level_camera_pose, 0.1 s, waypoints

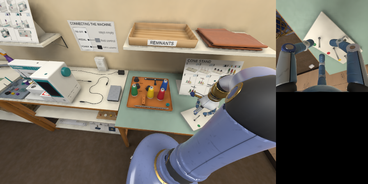R 387 542 299, 2 100 3, 88 -3 47, 46, tips 0 -32 146, 27 15 146, -26 15 146. Base. Camera 1470, 0 77 64, 100 0 0
R597635325502600503588497547046t500500500i500500500m500500500 B500500500

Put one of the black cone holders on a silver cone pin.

R590632333501600501588498548048
